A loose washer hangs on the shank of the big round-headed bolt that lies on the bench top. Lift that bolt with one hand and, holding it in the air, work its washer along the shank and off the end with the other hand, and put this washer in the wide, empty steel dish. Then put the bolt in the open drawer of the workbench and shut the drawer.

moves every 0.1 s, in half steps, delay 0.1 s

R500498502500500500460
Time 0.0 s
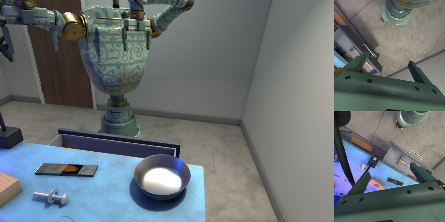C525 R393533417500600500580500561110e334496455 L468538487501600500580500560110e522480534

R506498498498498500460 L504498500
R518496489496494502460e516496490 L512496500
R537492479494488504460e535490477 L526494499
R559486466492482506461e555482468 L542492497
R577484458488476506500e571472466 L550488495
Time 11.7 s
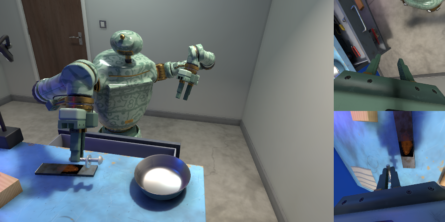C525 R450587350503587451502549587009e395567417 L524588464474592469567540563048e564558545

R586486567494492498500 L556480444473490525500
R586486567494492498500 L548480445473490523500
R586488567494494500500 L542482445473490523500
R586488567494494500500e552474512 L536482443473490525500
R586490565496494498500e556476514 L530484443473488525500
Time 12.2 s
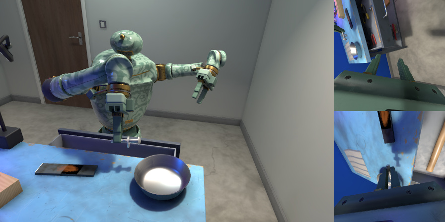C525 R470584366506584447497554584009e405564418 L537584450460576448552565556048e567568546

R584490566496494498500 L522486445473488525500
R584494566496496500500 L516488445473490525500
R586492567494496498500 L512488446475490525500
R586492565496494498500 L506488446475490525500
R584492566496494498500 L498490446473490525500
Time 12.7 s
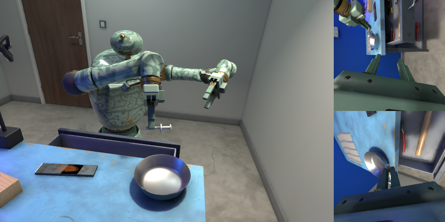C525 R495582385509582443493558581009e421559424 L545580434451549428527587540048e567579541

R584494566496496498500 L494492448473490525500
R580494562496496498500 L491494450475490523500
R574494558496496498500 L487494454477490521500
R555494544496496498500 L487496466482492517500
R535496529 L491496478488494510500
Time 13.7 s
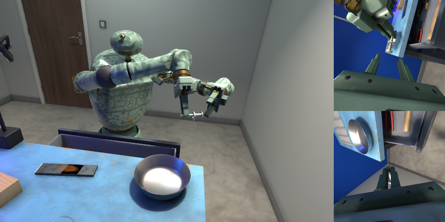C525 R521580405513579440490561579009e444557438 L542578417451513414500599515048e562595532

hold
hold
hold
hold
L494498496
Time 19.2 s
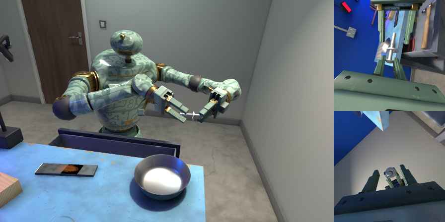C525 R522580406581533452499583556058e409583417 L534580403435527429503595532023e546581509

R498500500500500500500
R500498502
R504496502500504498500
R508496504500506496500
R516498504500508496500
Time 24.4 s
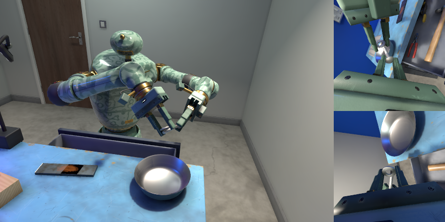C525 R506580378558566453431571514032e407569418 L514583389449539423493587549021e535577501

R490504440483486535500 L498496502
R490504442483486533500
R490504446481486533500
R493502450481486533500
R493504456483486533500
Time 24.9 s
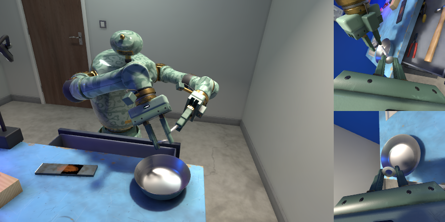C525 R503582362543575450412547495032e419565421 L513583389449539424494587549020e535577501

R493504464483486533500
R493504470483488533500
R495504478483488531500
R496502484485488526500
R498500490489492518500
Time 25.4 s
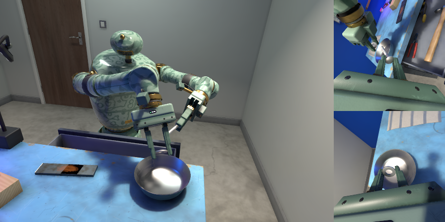C525 R502584352528578444404518478032e434563428 L514583389449539424494587549020e535577501

R498498496494496510500
hold
R498498502498500502500
hold
hold
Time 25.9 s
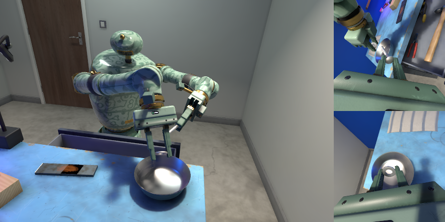C525 R501584351522577440404507473032e438562431 L513583389449539424494587549020e535577501

hold
L496496508498504500500
L494496516498508500500
R500504500 L491494528500516500500
R502510500 L487492538500524498500
R502526498 L485490544498530498500
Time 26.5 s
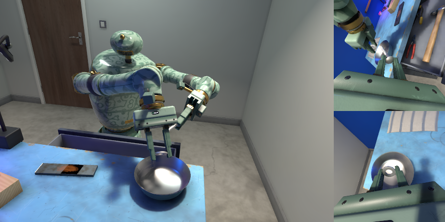C525 R502585351522577440404507474032e438563431 L513583392444539427497587549020e537578502

R504540496 L483488549498532498500
R504550494 L483490549498532498500
R504550494 L485490544498528498500
R502542496 L489494534500520500500
R502532500 L491494522500514500500
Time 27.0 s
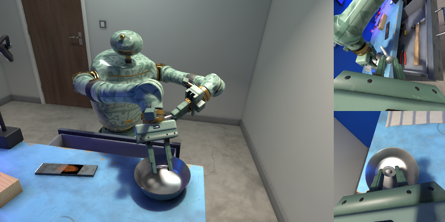C525 R503595349522577440404507474032e436569428 L509581403428540443511588547020e539577504

R500522502 L494496512500508500500
R498512502
R498504502
hold
hold
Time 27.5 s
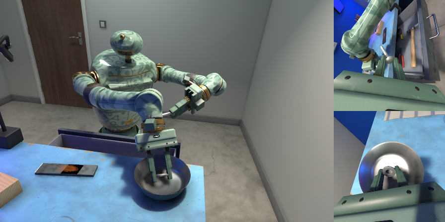C525 R503601349522577440404507474032e435572427 L508580406424540448514587546020e539576504

hold
R500498500
R500498500500500500515
hold
hold
hold
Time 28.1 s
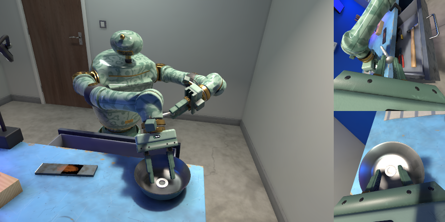C525 R503601349522577440404507474047e435572427 L508580406424540448514587546020e539576504

R498492502
R498482502
R498464504
R496444508 L500498502
R490434514500500498500e490462502
R487436520502502494500e472464493
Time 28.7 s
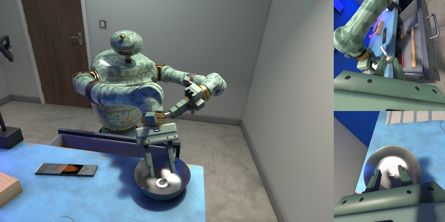C525 R503596349522577440404508474047e437568428 L508580406424540448514587546020e539576504

R485446524506508488500
R487460530509512482500
R487468536511514476500
R485472546513516472500
R482474559515518470500
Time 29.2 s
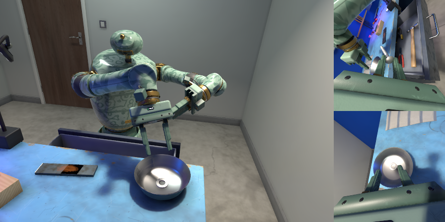C525 R500582356528577443404521482047e426563424 L508580406424540448514587546020e539576504

R480474569515518470500
R476476579515518470500
R475474585517518469500e426490490
R473474589517518469500e430482496
R475476591517516469500
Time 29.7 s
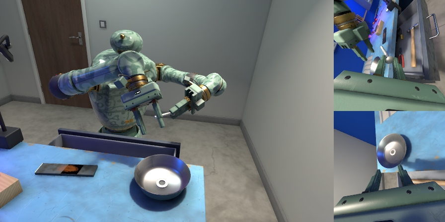C525 R494575374540575447412548501047e407562419 L508580406424540448514587546020e539576504

R477478591515516470500
R481484587515518470500
R486488578517518469500
R490490570517518469500
R496494558515518470500
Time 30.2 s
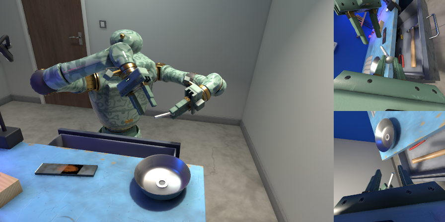C525 R488570396552569449431569522047e393559420 L508580406424540448514587546020e538576504

R503500546515518470500
R511508532515516472500
R517514518513514472500
R518514505511512476500
R514510500508510484500
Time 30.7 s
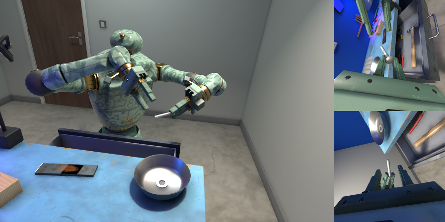C525 R490571407561560448456580541047e389561419 L508580406424540448514587546020e538576504

R510504500504506492500
R504502502
hold
hold
hold
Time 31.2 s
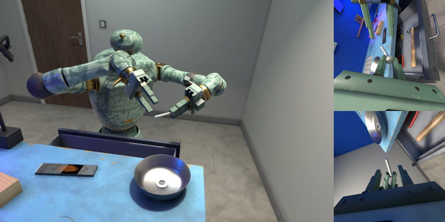C525 R492573407563557448464581546047e390563419 L508580406424540448514587546020e538576504

R506502498
R514506492500498500500
R524514483
R527518479500498500500
R529520479
R525516481
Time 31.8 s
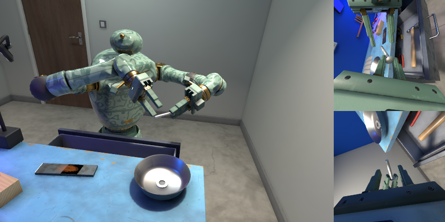C525 R496576403564557449464581546047e393565418 L508580406424540448514587546020e538576504

R518512487
R510508494
R504504498
hold
hold
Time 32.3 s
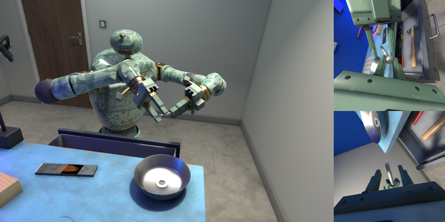C525 R501580400564557449464581546047e397567418 L508580406424540448514587546020e538576504

hold
R498498502500498500460
R498498502500498500460
R500498502500500500470
R500498502
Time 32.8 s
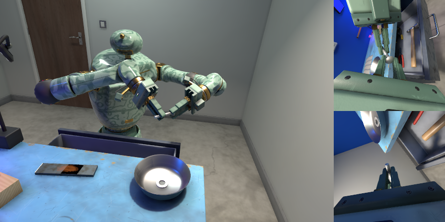C525 R501580400564557449463581545009e396567418 L508580406424540448514587546020e538576504

hold
hold
L498498500500500500527
hold
hold
hold
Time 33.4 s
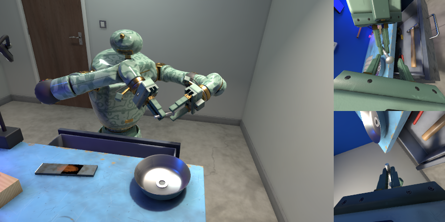C525 R501580400564557449463581545009e397567418 L508580406424540448514587547047e538576504

L502498504
L506494508
L514490514
L525484519
R496500502502502502500 L531482523
R490504504506506506500 L531480525
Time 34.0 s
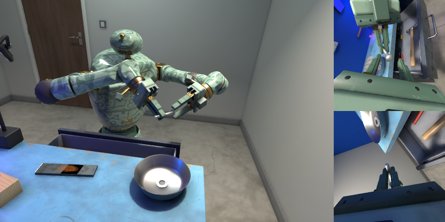C525 R501580400564557449463581545009e397567418 L511579408424540448514587547047e541575506

R484510506514512510500 L527482521
R480516509520516515500 L518488515
R476520511525518517500 L510494510
R476522511527520519500 L504496504
R476520511529522517500
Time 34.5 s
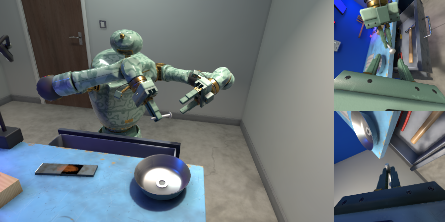C525 R498583401554568451461572558009e399563418 L517576412424540448514587547047e544574509

R478522509531522517500
R478524509530520515500
R480524509528520515500
R482522509528520513500
R484524508530520511500
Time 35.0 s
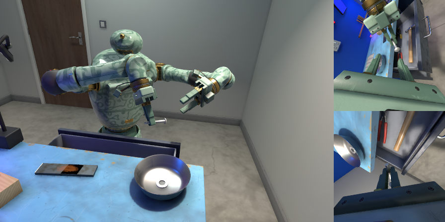C525 R492589403534587463465548581009e403558420 L517575412424540448514587547047e544574509

R484526506532522511500
R486526506532522509500
R488524506530520509500
R488526504532520507500
R490528504532520505500
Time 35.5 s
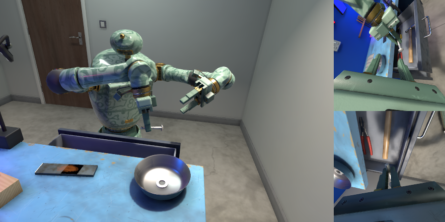C525 R488597405518597487480516597009e407558421 L517575412424540448514587547047e544574509

R492528504532520505500
R492528504532522503500
R494528504532522503500
R494534502530520501500
R498540502524516501500
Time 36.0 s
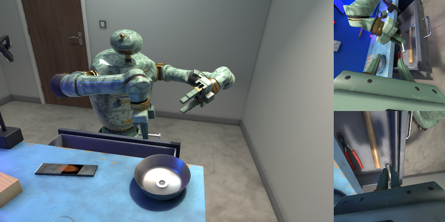C525 R486605406514598514499486599009e410562420 L517575413424540448514587547047e544574509

R498552500516512500500e498526492
R500566500510506500500
R500574498
R502574500
R500570500
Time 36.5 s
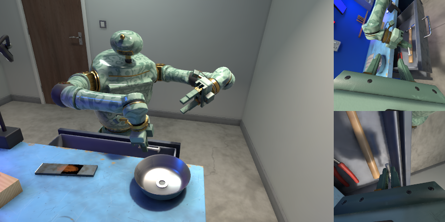C525 R486620406515595526508472596009e410571418 L517575412424540448514587547047e545574509

R500564500
R500554500
R500544502
R500532502
R500520500
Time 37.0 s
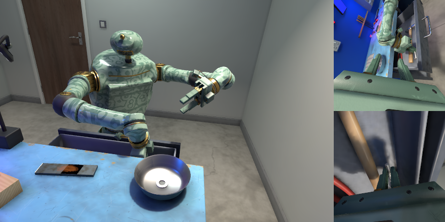C525 R486636405515595526508472596009e410580417 L517575412424540448514587547047e545574509

R500508500
hold
hold
hold
R498498502500500500512
hold
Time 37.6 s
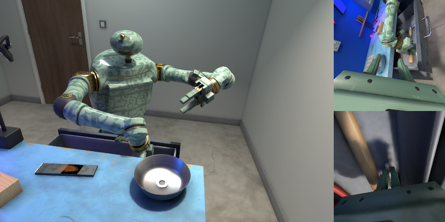C525 R486640405515595526508473596009e410581417 L517575412424540448514587547047e544574509

hold
hold
R500494500
R500488500
R500474502
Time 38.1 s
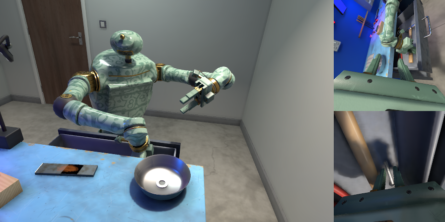C525 R486639405515595526508472596021e410581417 L517575412424540448514587547047e544574509

R498456502
R498438502
R498426502
R498420504e500452506
R498418504
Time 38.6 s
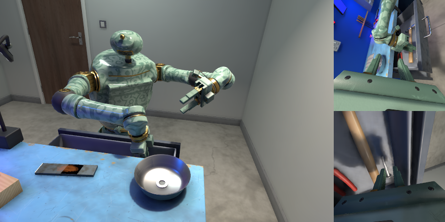C525 R486627405515595526508473596021e410575417 L517575412424540448514587547047e544574509

R496420504
R496424504
R498438504
R498456504
R498476502
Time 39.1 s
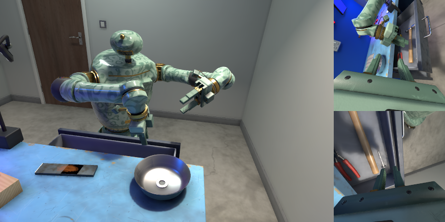C525 R485608406515595526508473596021e410564419 L517575412424540448514587547047e544574509

hold
hold
hold
hold
hold
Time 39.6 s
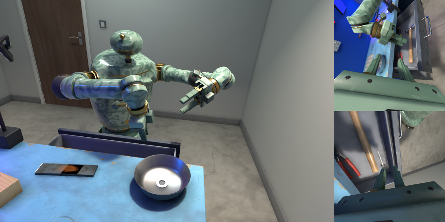C525 R485605406515595526508473596021e411563420 L517575412424540448514587547047e544574509

R500498512494500500479
R503496528488502502500
R503494548478502505500
R506496562470502507500
R506498568466500509500
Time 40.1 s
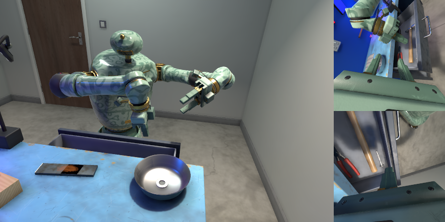C525 R486605410514597520509478597000e409560420 L517575412424540448514587547047e544574509

R508500566464500509500
R506504560462500509500
R506510554462502509500
R503514546462502509500
R503516540462502509500
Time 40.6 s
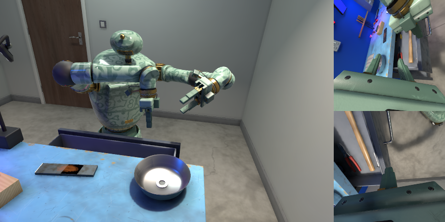C525 R487606427506599484510515598000e413550425 L517575412424540448514587547047e544574509

R503520532464500509500
R503526526464500509500
R501532518462502509500
R498534510462502509500
R498538504462500509500
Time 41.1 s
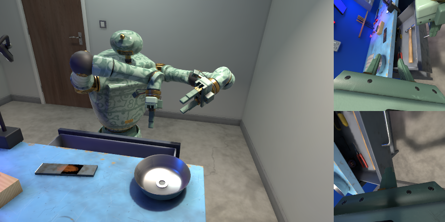C525 R488612435498588452509548587000e426543433 L517575412424540448514587547047e544574509

R498542498462500509500
R498546490462502509500
R497550482464502509500
R495544474468500507500
R495536468474500505500
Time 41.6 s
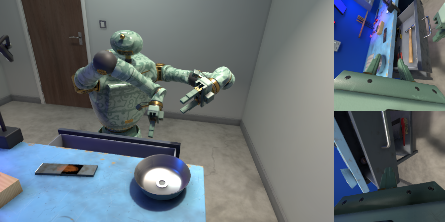C525 R488624433490566426504575566000e443544444 L517575413424540448514587547047e544574509

R493522462486500502500
R493510456494500502500
R490500448
R490500444
R490498434e463522455
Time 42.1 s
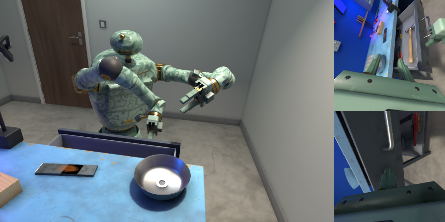C525 R486630422488556418502583556000e446550443 L517575413424540448514587547047e544574509

R488498420e448534441
R488498414e446542442
R487498414e442548444 L498498500
R488498416e447542454
R487498412
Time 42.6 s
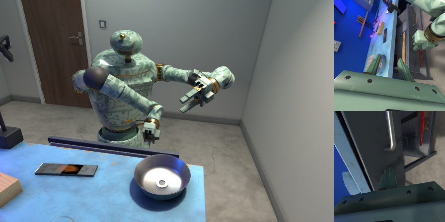C525 R484630405489556418502583556000e434558430 L517575413424540448514587546047e544574509

R487498414
R487498416
R488498420
R488498424
R490498438
